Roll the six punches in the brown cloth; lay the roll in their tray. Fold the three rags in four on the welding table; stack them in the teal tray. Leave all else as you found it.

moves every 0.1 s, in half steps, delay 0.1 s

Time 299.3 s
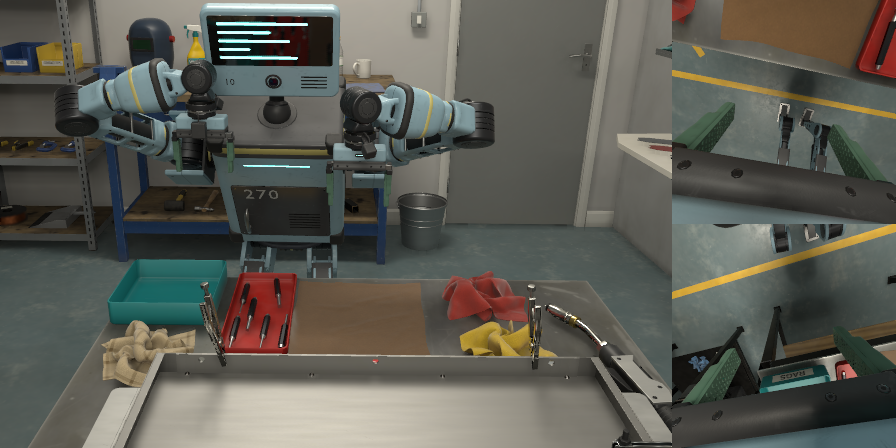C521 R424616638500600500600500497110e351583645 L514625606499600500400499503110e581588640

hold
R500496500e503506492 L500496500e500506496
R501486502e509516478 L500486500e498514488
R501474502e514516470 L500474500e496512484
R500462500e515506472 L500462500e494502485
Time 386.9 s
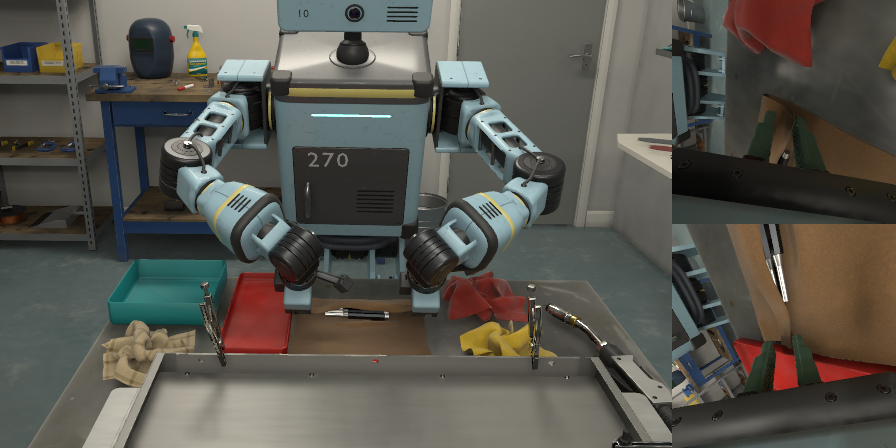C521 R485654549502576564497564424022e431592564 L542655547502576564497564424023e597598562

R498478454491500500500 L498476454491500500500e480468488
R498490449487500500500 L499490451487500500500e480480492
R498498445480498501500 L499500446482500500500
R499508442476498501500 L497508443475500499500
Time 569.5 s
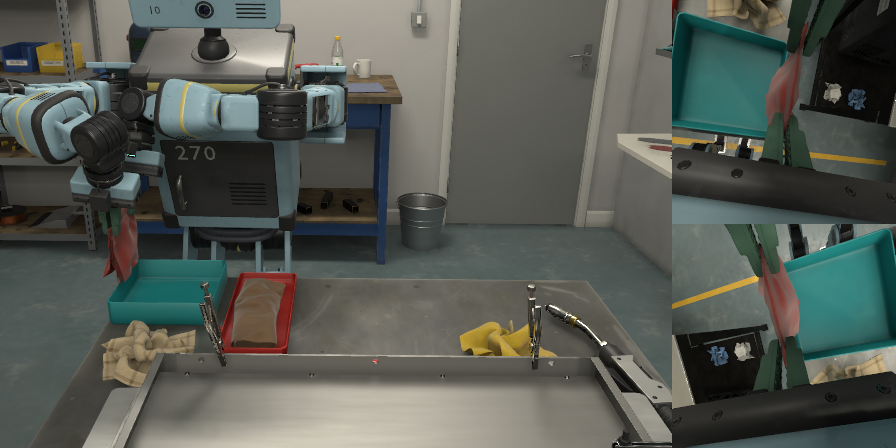C521 R395620555490593535599512498007e338567580 L396621577487592463401487503004e476568572

hold
hold
R498500501 L498500501
R488504499 L488504499
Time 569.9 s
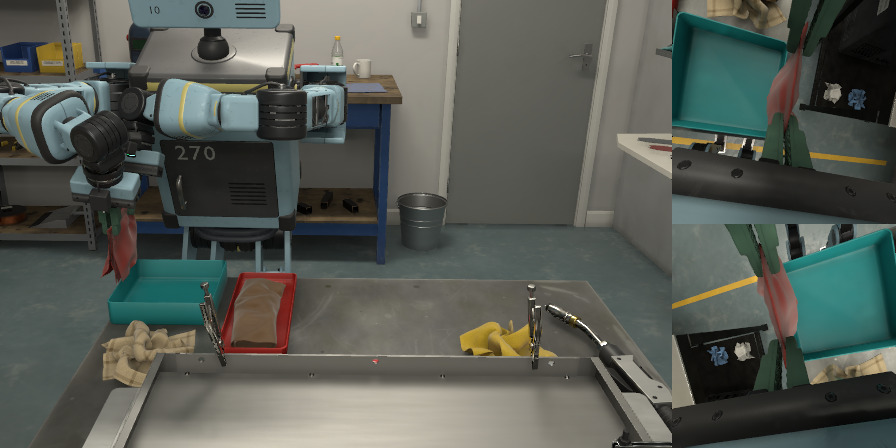C521 R395620555490593535599512498007e338567580 L395621577487592463401487503004e476568572

R477508499501498502500 L476510501501498502500
R472516499 L470516502499498503500
R472522499500498504500 L471520501500498504500
R484526499498498505500 L482526500500498504500
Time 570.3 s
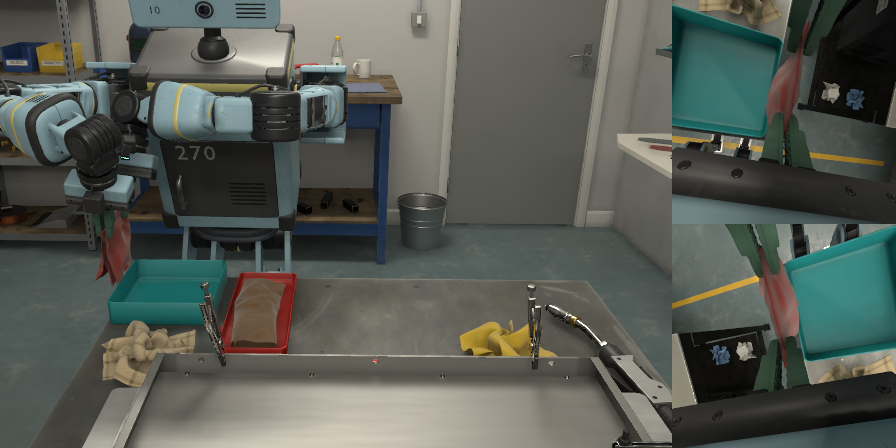C521 R391622555489593536599513499007e336568581 L391623577487592463401486502004e472569573

R497528499499498507500 L496530500499500507500
R512534498500500509500 L510536502498500510500
R522540500499500512500 L522540500500500513500
R529536499499500512500 L530534500502500512500
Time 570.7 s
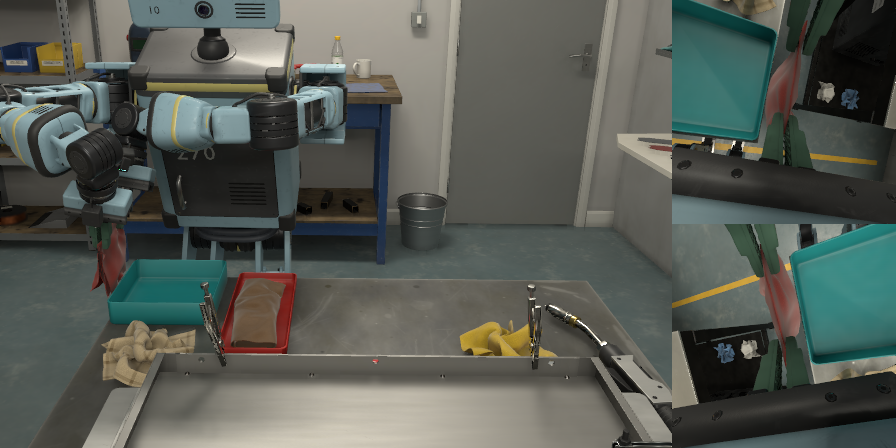C521 R390629555484592535598518500007e337571580 L390629577482591463402482501004e473573572

R533526499499500512500 L534528500501500511500
R538520500499500512500 L537522501499500512500
R541518501499500512500 L541518501499500512500
R544516498498500510500e556500487 L545516499501500511500
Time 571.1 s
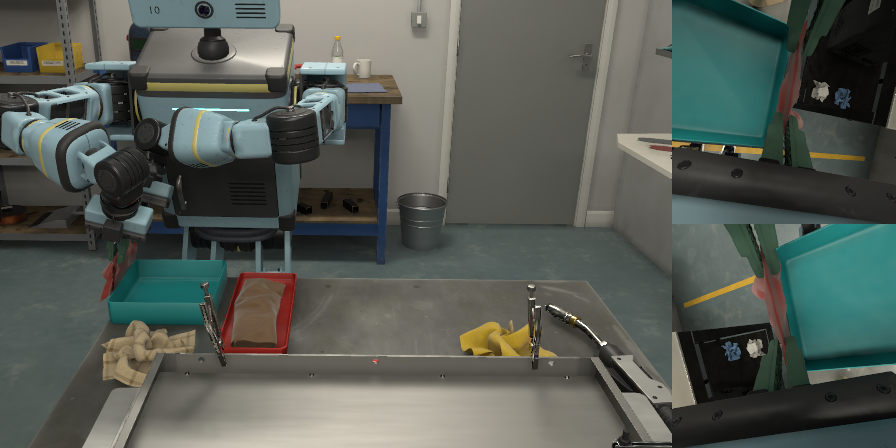C521 R397635555475590535596526500007e347574576 L397636577474589463404473501004e483578570

R544516498498500510500e562492488 L545518499501500511500
R542518499498500510500e562490490 L542520499500500509500
R540520499500498509500e560498494 L540520499500500509500
R540522499500498509500 L540522499500500509500
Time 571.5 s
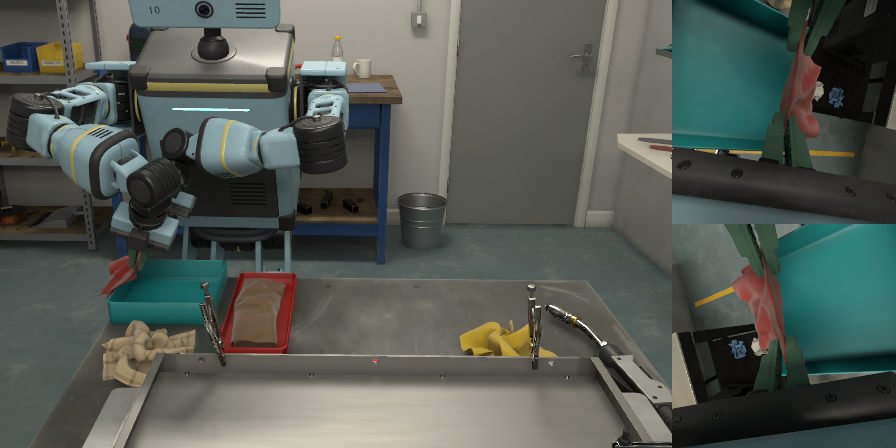C521 R406639555468588535594534499007e360573574 L406640577467587463406465501004e496582569

R540524499499500507500 L540522499500500509500
R540526499499500507500 L540526499500500509500
R538524499499500507500 L538526499500500509500
R536524500499500507500 L536524500499500507500
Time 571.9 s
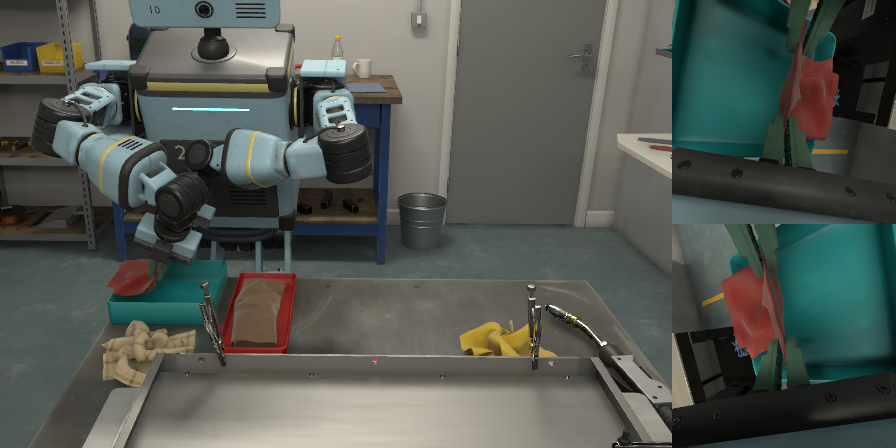C521 R415644555463586535592540500007e372576573 L415645576462585464409459501004e508587570

R536524500499500507500 L534524500501500506500
R534526500498500505500 L534526500501500506500
R534526500498500505500 L534528500500500504500
R533526499500500504500 L531528500500500504500
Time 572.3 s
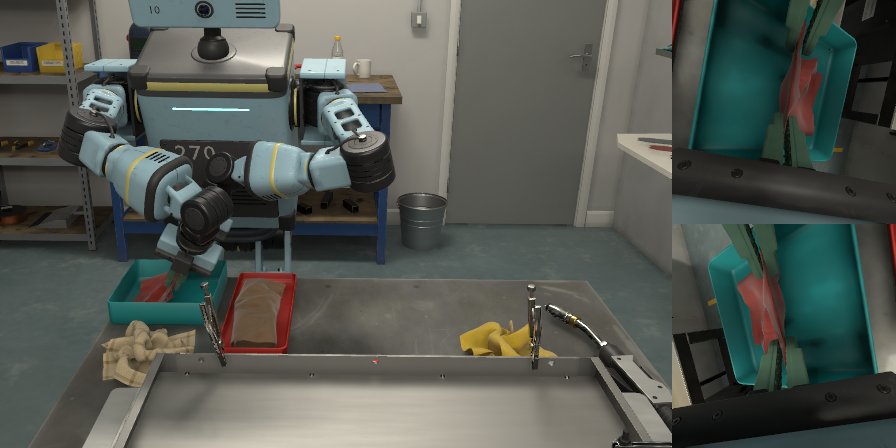C521 R423650554458584535589545500007e386583575 L423651576457583464411454501004e521592574

R531524500500498504500 L529524499500500504500
R522520500 L524520499500500504500
R516514501499500503500 L518514500
hold
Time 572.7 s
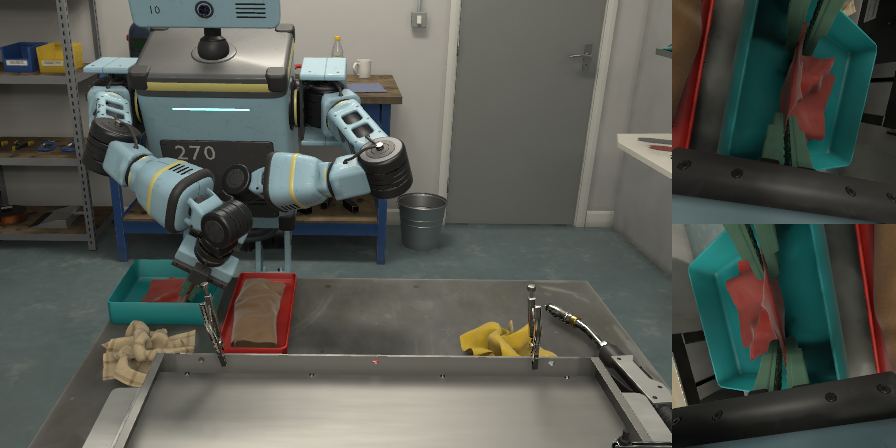C521 R429654554456582535588547500007e393586577 L429655576455581464412452501004e527595576

R503502501
L500500500
hold
L500500500500500500509
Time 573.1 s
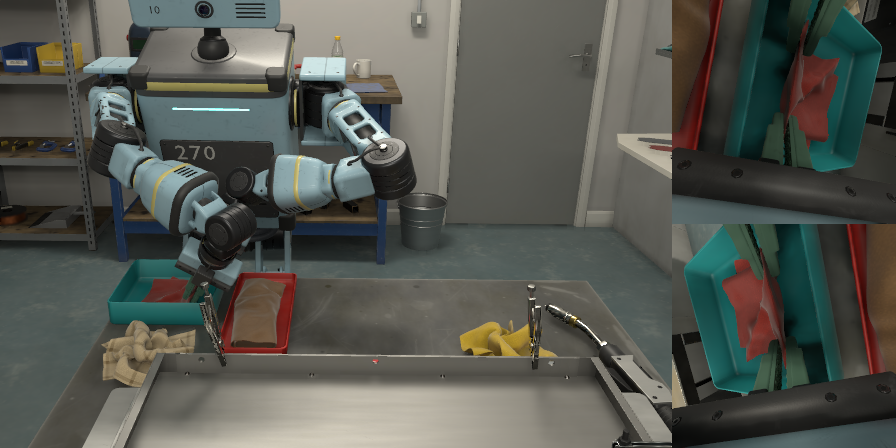C521 R430655554455582535588548500007e395587577 L429656576455581464412452501004e528596577

R499502498 L500502500
R499502498500500500505 L499502498499500503510
R500502500 L500502500499500503504
R500502500499500503503 L500502500
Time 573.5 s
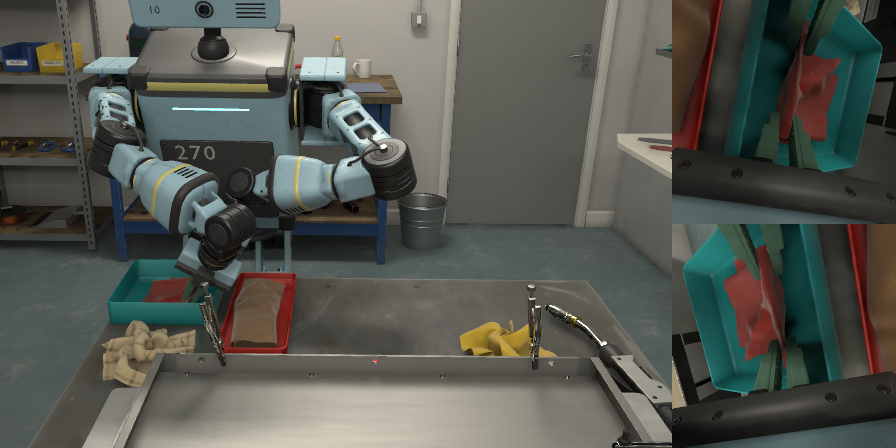C521 R429656554455582535588548500013e395587577 L429657576454581464413451501015e528596577

R500502500 L500502500501500502506
R500502500501500502506 L500502500501500502511
hold
R501500502500500500504 L500500500500500500505
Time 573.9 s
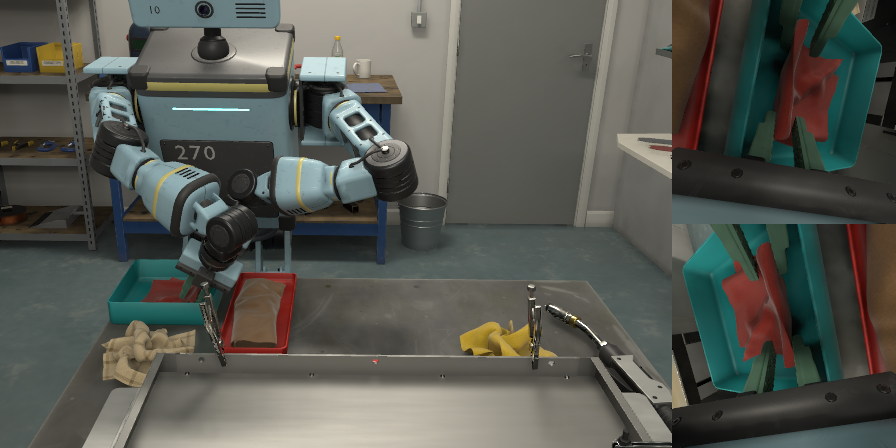C521 R430656554454582535587549500022e396588578 L429657576453580464413450501021e529597578

R504490500500500496500 L504490500500500496500
R511476499500500491503 L511478499500500491503
R512464498499500485500 L511464499499500485500
R512460498501500479500 L511458499501500479500
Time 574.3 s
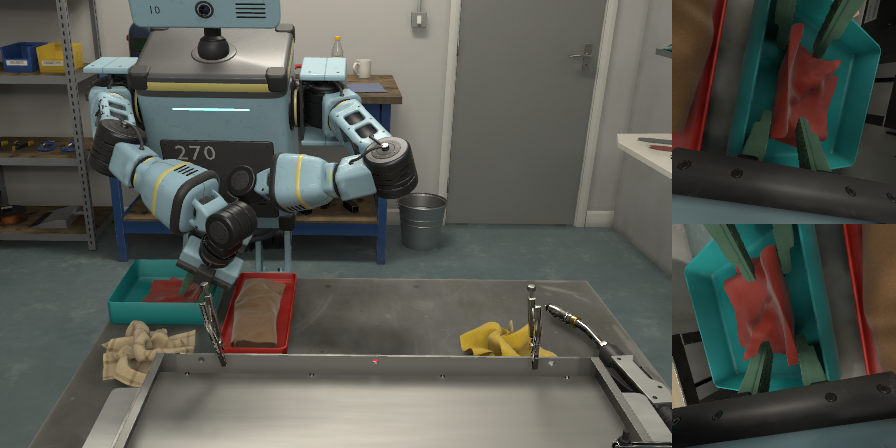C521 R431654554456583535589547500029e394586577 L431655576455582464412453501029e529594577

R505458493501500477500 L508458498500500478500e467440479
R503460487501500477504 L504460495499500476504
R502462483501500477500 L502460495501500475500
R502464481501500475500 L501462493501500475500
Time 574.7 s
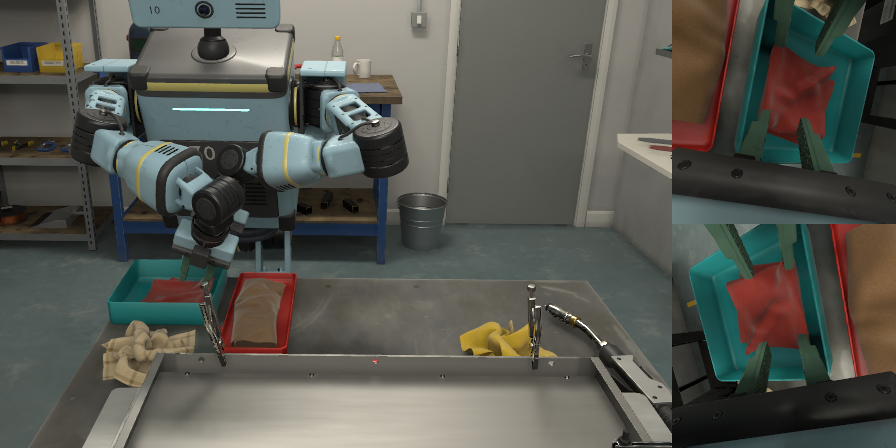C521 R432645553470589535595532500033e386580575 L432646575469588463406467502033e522583573

R500466478500500478500 L501466493501500477500
R500470478501500479500 L499468494501500479500
R502478481501500484500 L499476494501500484500
R500484487501502488500 L500484496499498489500
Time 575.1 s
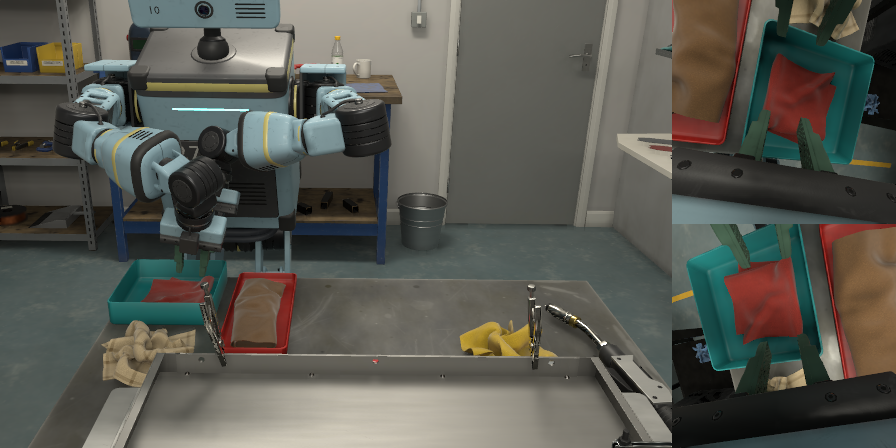C521 R432637548486593535599515500033e379577573 L433638574484592463401484502033e514573571

L501492497499500494500
hold
hold
R500500500
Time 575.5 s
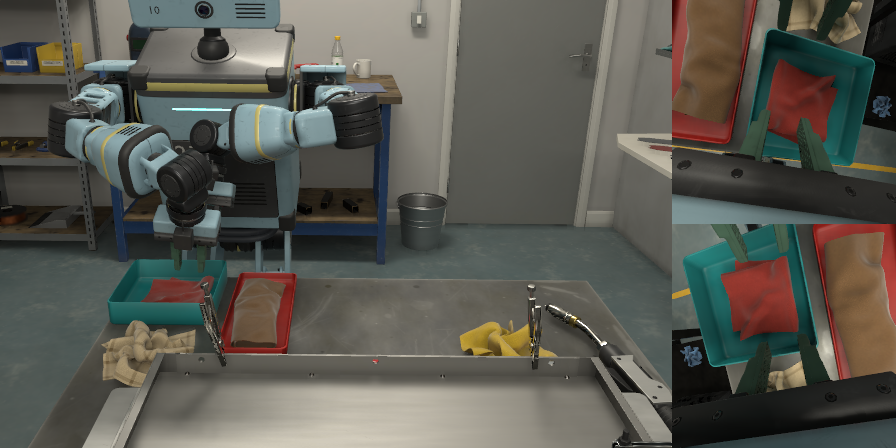C521 R432635547491593535600510499033e377576573 L432636573489592463401489502033e511570571

R497500499
R491500496499506498500 L504500498
R484500490499512498500 L506500495502502499500
R477502482501518497500 L507502492501504497500
R474502480500522496500 L508502489503504496500
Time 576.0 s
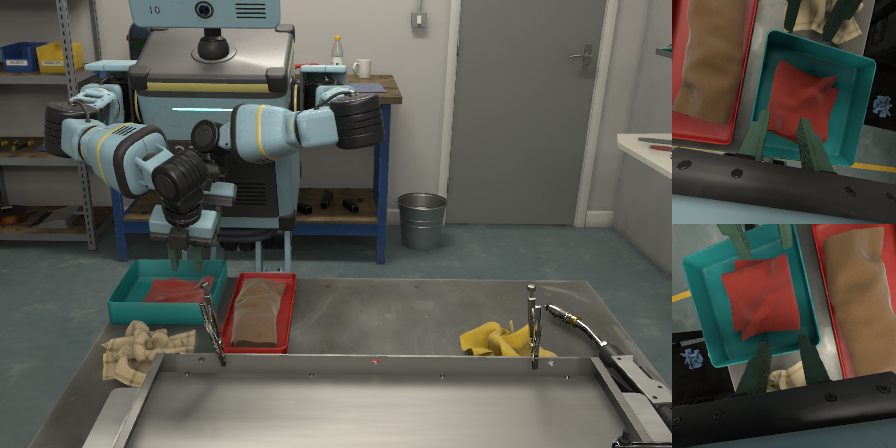C521 R431635546493593535599509495033e374576573 L433636573489592464401489502033e512570571

R468502478500526496500e462496500 L509500486503506496500
R466502477500528496500 L508500485503506496500
R462502475498532496500 L510502484503506496500
R461504473500534496500 L509502482504508495500
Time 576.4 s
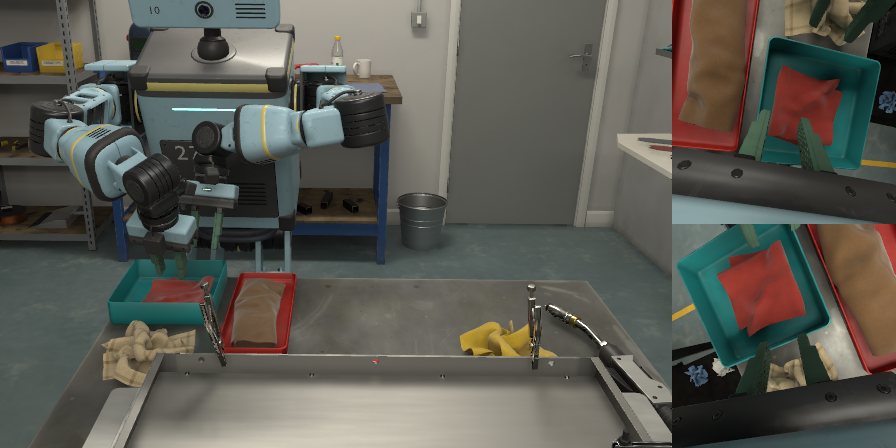C521 R424636541502593536597506477033e367576573 L435636570490593465401492506033e514570571

R461504473500534496500 L510500479504510495500
R460506471500536496500 L509500478504510495500
R461504473498538496500 L509502478504508495500
R462504475498538496497 L508502476504510495500
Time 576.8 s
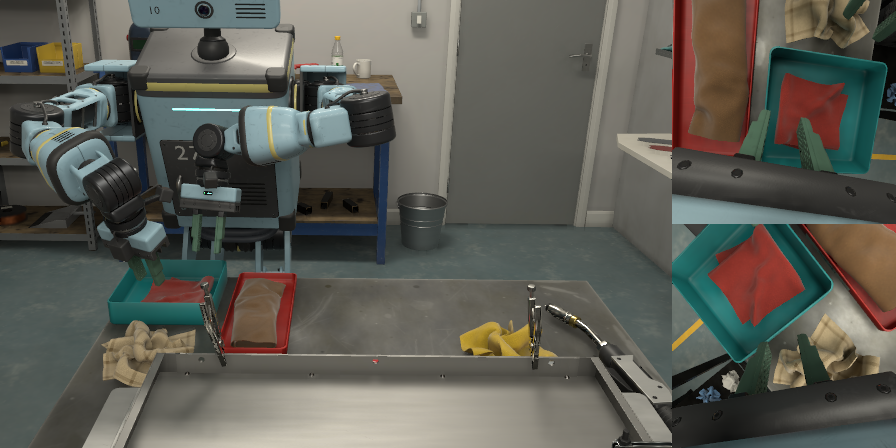C521 R416636535514593533588503452033e357578574 L437636565491595469401495513033e517570572

R466504477500536496500 L507502474506510495500
R471506479500536496500 L505502475506510495500
R475506482499536498500 L504502473507510496500
R478506484499534498500 L502502474505510497500
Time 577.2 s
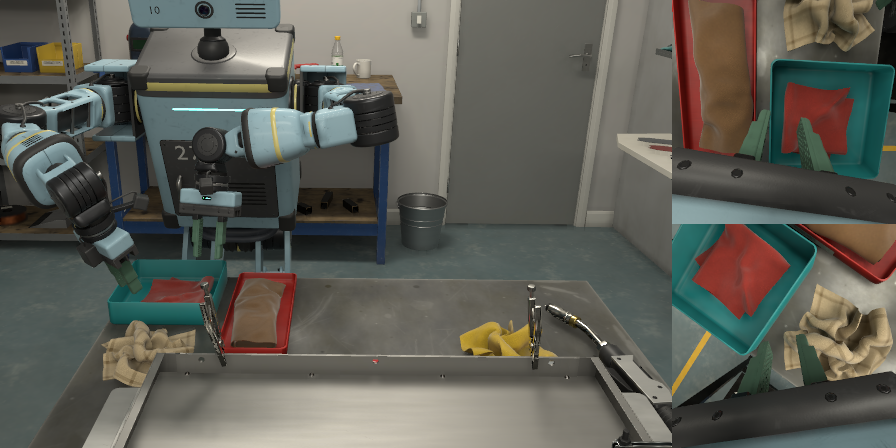C521 R408638530525593527571501430030e348579576 L438637560493596473402498520033e518570572

R482508487501532497500 L500504470506510495500
R484512490501532497500 L496508466508510494500
R486518489500534500500e472498512 L494514458509512495500
R486522489500536500500 L492520454512516496500
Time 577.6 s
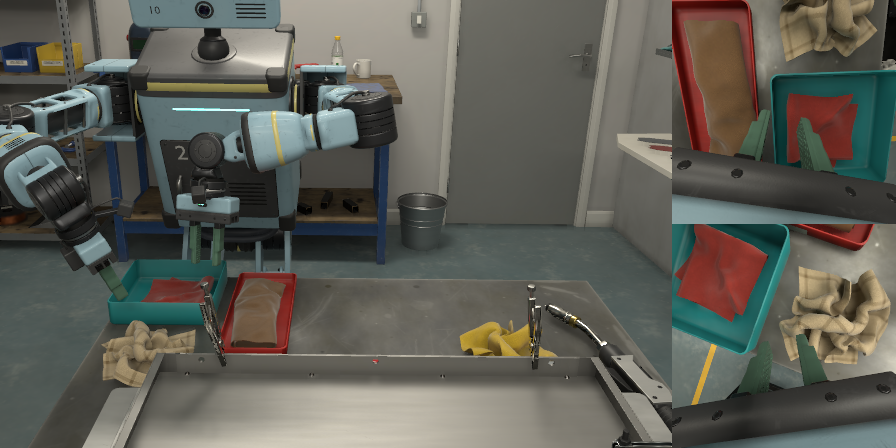C521 R404639527533592520552500414030e342580578 L438638553494598479404500527033e517570572

R488524490500538500500 L490524451513516495500
R486528491499538498500 L489528447513516495500
R486528491499536498500 L489528447513516495500
R487528493502532499500 L488526450511514494500
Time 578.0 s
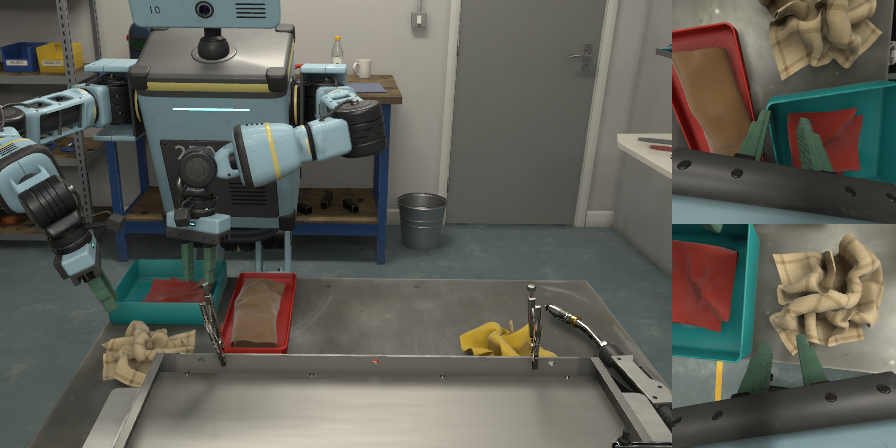C521 R401645525537592510526500403030e336581580 L436643543496599489408500538033e511575570

R492526493502528499500 L490524455509512495500
R493522495499526498500 L491522462510512497500
R495518496497520499500 L492518468508510498500
R496514497500514500500 L494512476505506497500
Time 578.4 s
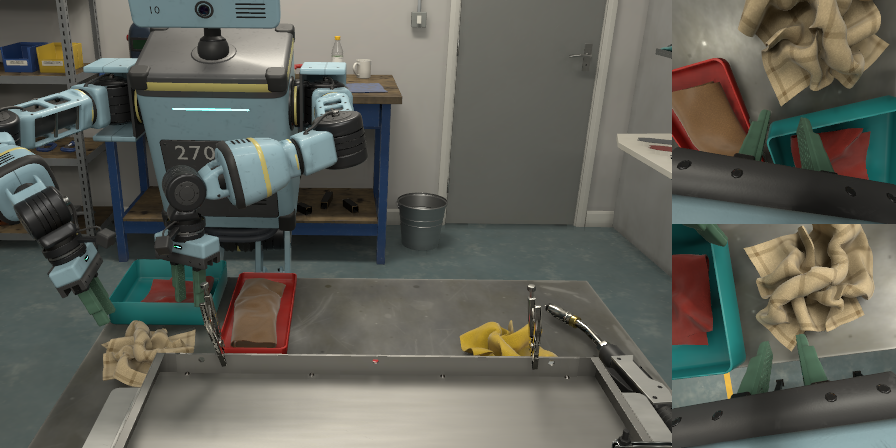C521 R399650524539592502504501400030e333583582 L433648533498600498412499547033e502580569

L496508488
R500502500500502500500
hold
hold
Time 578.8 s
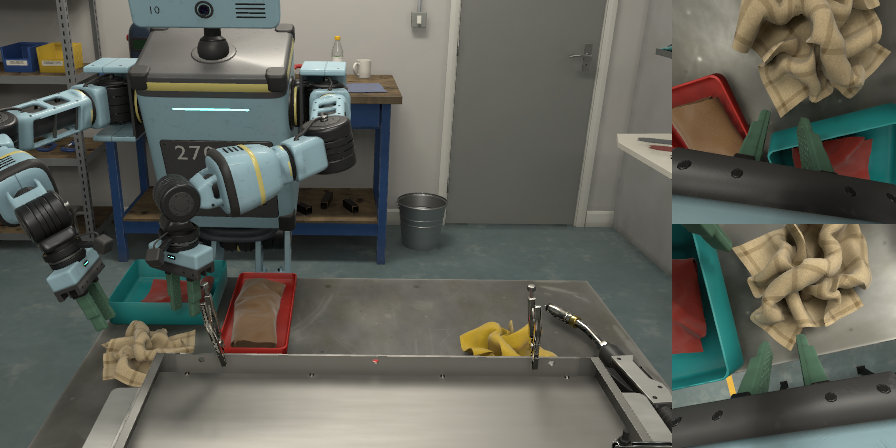C521 R399652523539592500497501400030e332583582 L432650530499600500413499550033e498581569

R502508499 L501510497
R504516498 L499522498
R506522499 L499532498
R505524497 L498534496
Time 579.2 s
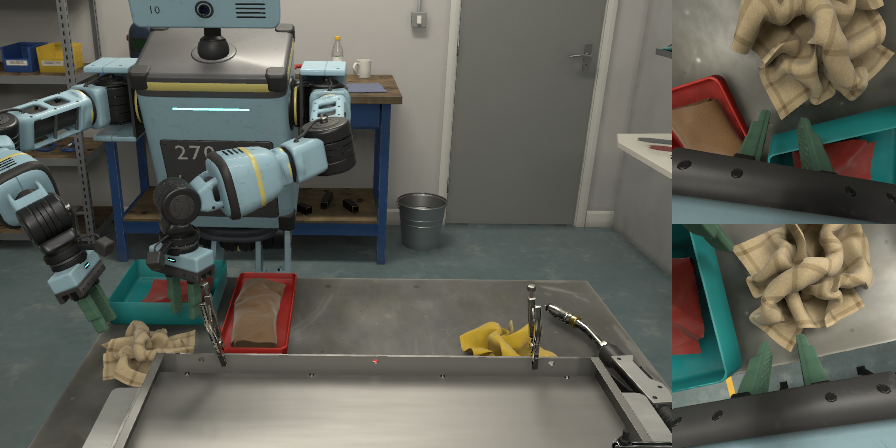C521 R399654523539592500497501400030e333585582 L432653530499600500413499550033e498584569

R504524498 L498532496
R504522500 L497528499
R506518499 L498524501500502500500
R504518500 L500520500
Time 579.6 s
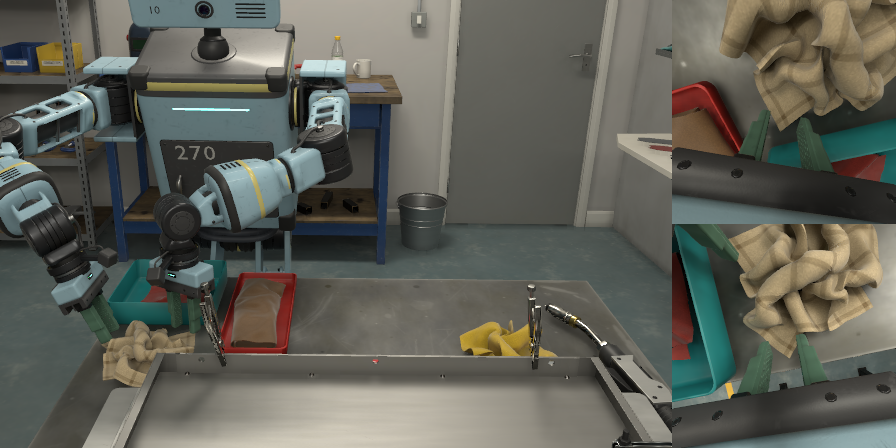C521 R400659523539592500497501400030e334587582 L432659529499600500413499550033e496587569

R503516501 L500518500
R503514501 L500516500
R502510499 L500512500
R502510499500500500497 L500508500
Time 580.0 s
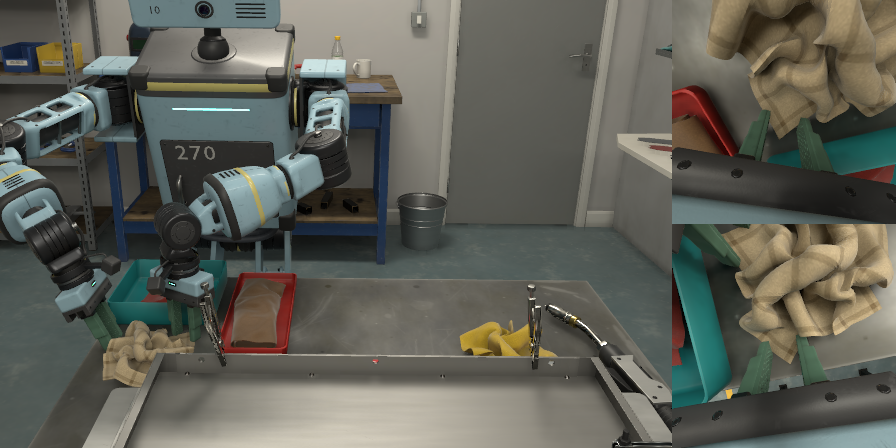C521 R401662523539592499497501400029e335589581 L432663529499600500414499550033e496589569

L500506500
R501510502
hold
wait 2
R501510502503500501503
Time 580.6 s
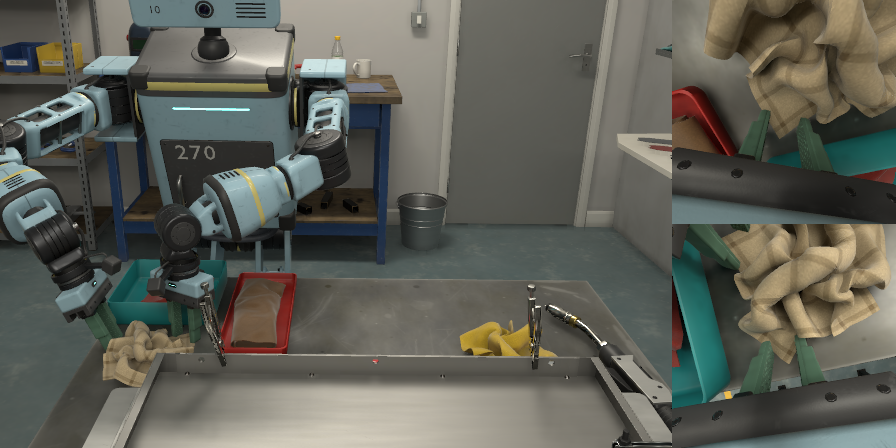C521 R401662522539592498497500400027e335589581 L432664529499600500414499550033e495589569

hold
R501508502503500501497
hold
R499510503502498499490 L502506499500500500490
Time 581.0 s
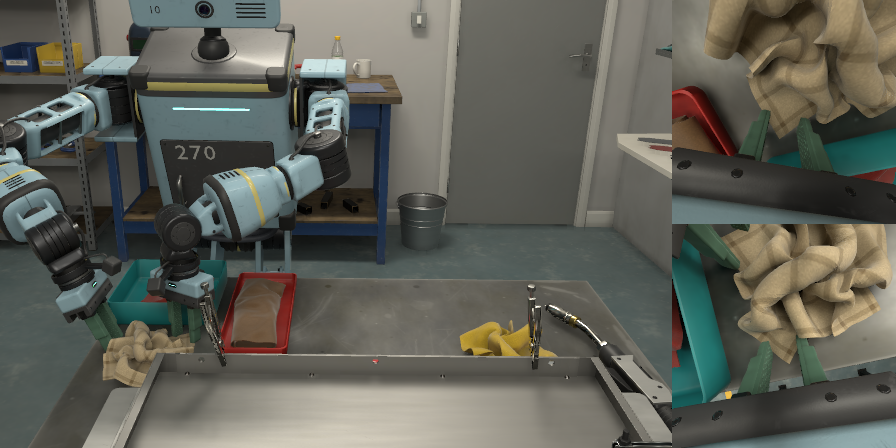C521 R401662523539592499497500400027e336589581 L432664529499600500414499550033e495589569

R499510503500498500490 L502506499500500500490
R499510503501500502497 L502506499500500500490
L500506500502500499494
R499508503503500501500
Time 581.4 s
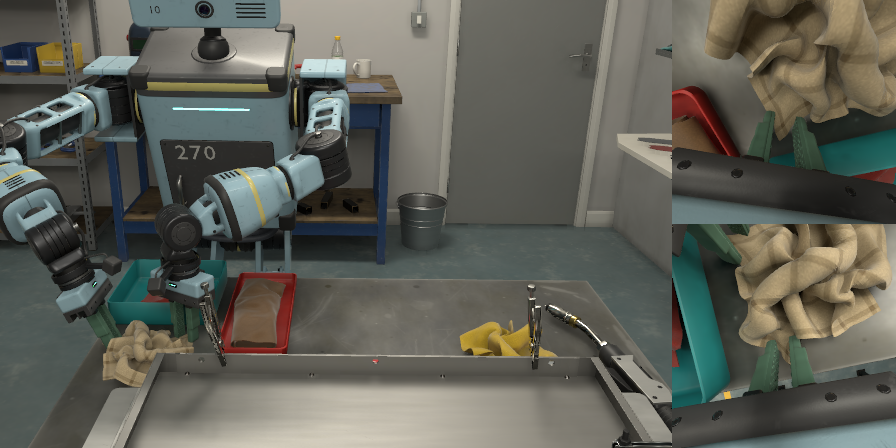C521 R401662523539592498497499400014e335589581 L432664529499600500414499550022e496589569

L500506500500500500497
hold
hold
hold
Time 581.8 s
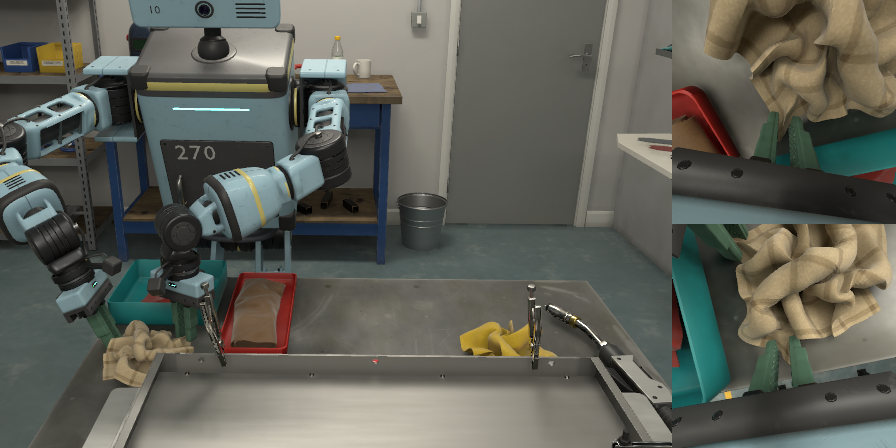C521 R401662523539592499497500400014e335589581 L432664529499600500414499550014e496589569

R499508503503500501493 L502506499502500499493
R499508503503500501493 L502506499502500499493
R500508500500500500495 L500506500500500500495
hold
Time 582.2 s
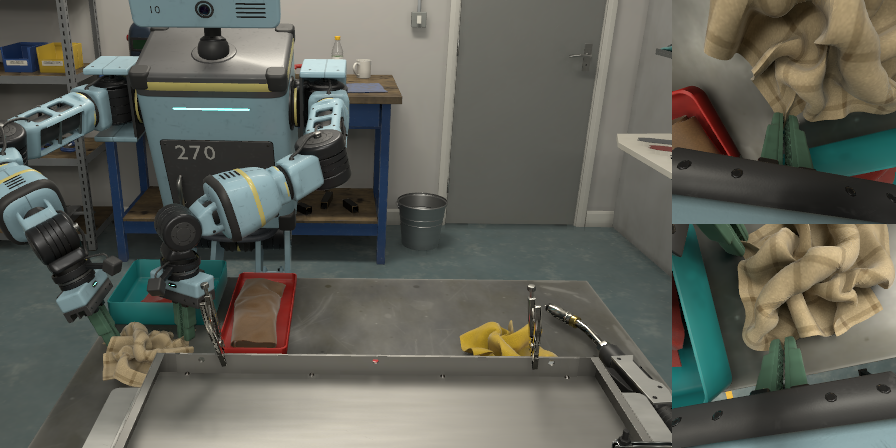C521 R401662523539592499497501400003e336589581 L432664529499600500414499550003e496589569

hold
hold
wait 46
R498496496501502502500 L502492499
R496482497501506502500e496478500 L504478498
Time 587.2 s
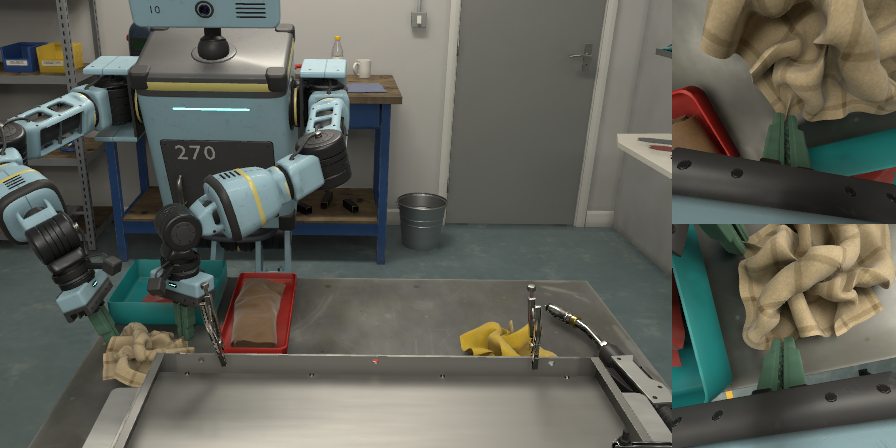C521 R401662523539592499497501400003e335589581 L432664529499600500414499550003e496589569

R497462499500510500500 L505458497
R496450500498514501500 L508446498
R494446501499516503500 L508442498e510462497
R494444501502516504500 L510442497
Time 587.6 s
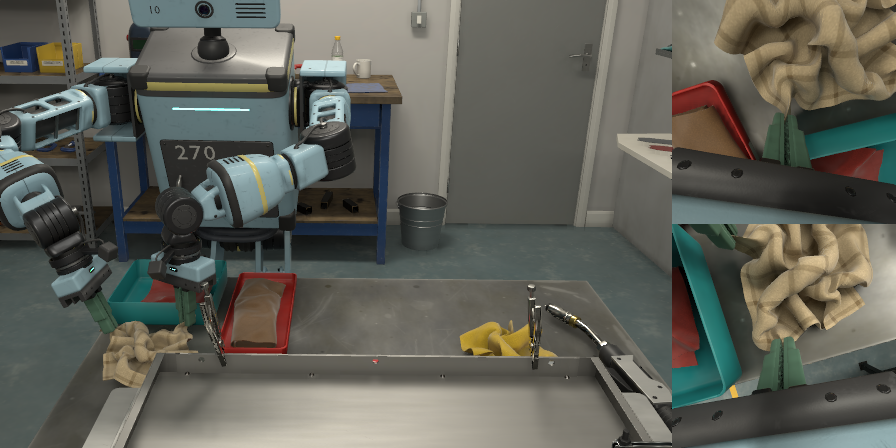C521 R400654523538592496489500401003e333584582 L433654529499600500414499550003e498585569

R491442500502518504500 L512440494
R492438502502520504500 L514438488502502499500
R490434503501522506500 L518436486502504499500
R488432504502524508500 L517432485500506500500
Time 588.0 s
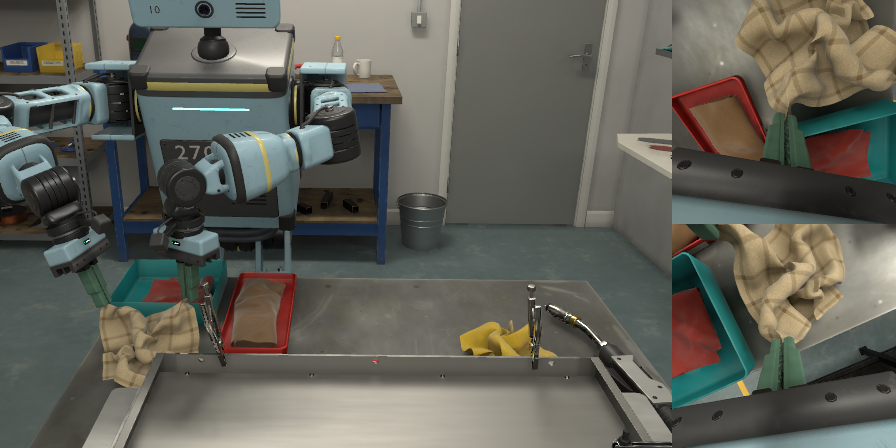C521 R399640523534594492475501403003e330575583 L436641527499600500414499551003e500577569

R491432505504526507500 L518432486500506500500
R492430506504524507500e498448510 L515432490500506500500
R492432506503524505500e499446512 L511432494500506500500
R495430507503524505500e499454512 L509430500500506500500
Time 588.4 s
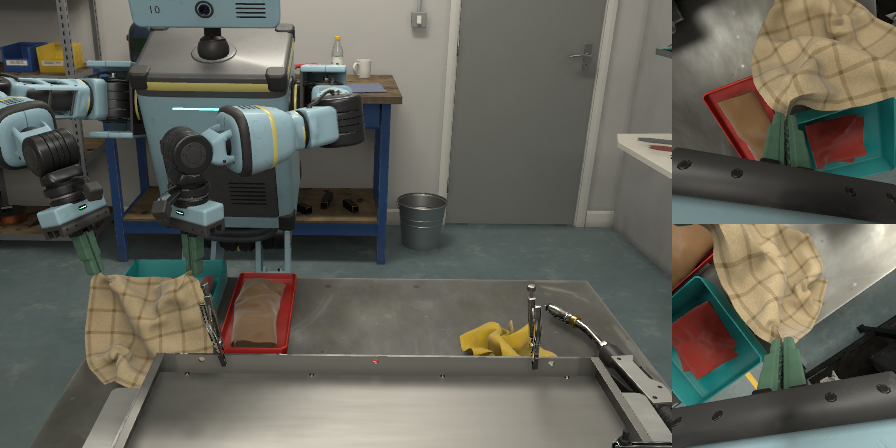C521 R397625524527595488457501410003e329565585 L439626524499600500417499555003e503570569

R494430510503524505500e501458511 L507430505500506500500
R497430511503524505500e501458511 L506432508502508499500
R497430513502522504500e503456514 L505430509500508500500e499480503
R498434514504518503500 L505434513500506500500e502462508
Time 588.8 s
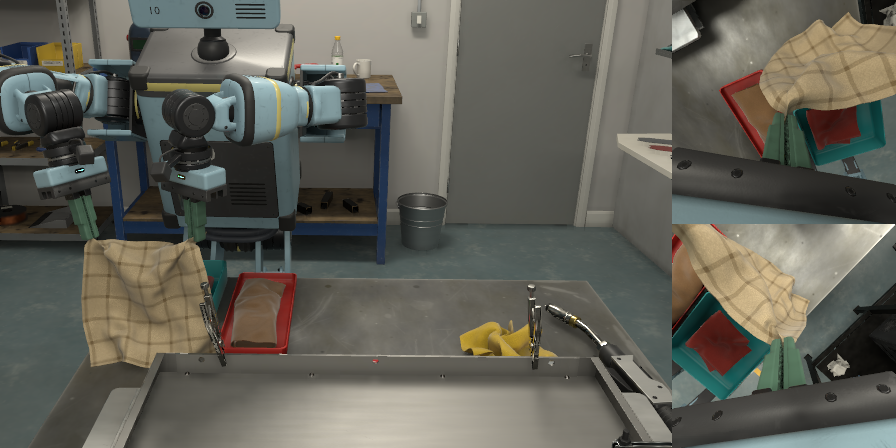C521 R396610527521597485442500419003e329555588 L441610525499600500420499559003e504562571

R497438515503512501500 L506440515
R498440517501508502500 L504438516
R497442524 L503444523
R500442530 L503444528
